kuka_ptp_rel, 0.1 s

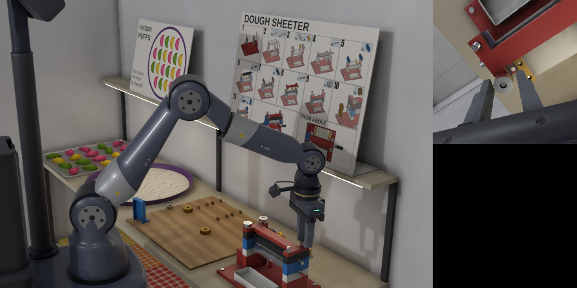R joints 20 45 68 0 67 167, 560 -185 962, 0 0 -100, 13 99 0, 33. Torso joints 514. Base. Camera -227 -1352 1669, 40 87 -31, 91 -42 0

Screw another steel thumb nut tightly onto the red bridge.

PTP_REL {A1 0.01, A2 -0.02, A3 0.00, A4 -0.04, A5 0.04, A6 -6.00}
